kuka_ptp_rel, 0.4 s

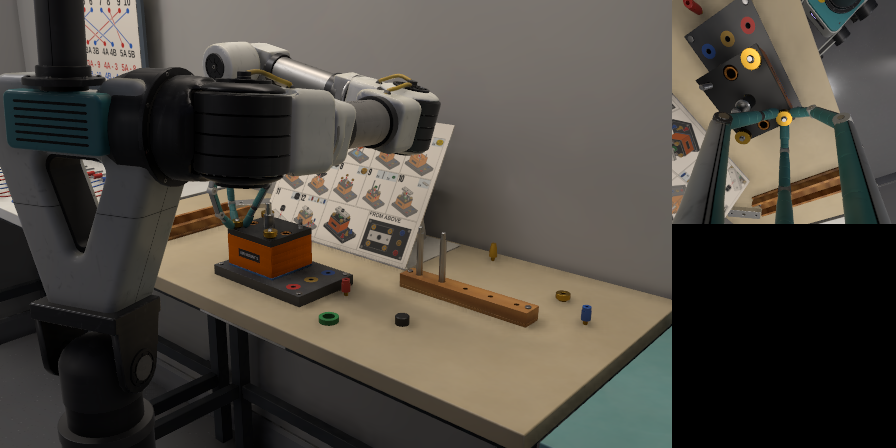R joints 87 15 -77 89 -98 101 150, 495 74 108, 0 0 -100, -21 98 0, 18, tips 0 -15 199, 14 8 199, -12 8 199. Torso joints 310. Base. Camera -668 -609 532, 88 36 -31, 38 -92 -1

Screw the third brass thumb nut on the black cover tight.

PTP_REL {A1 0.76, A2 0.18, A3 -0.66, A4 -0.04, A5 0.89, A6 -0.54, A7 -21.01}
GRIP(22.0)
SET_thumb({thumb_x 0.0, thumb_y -18.4, thumb_z 5.3})
SET_index({index_x 19.7, index_y 14.0, index_z 8.2})
SET_middle({middle_x -19.6, middle_y 15.9, middle_z 8.4})
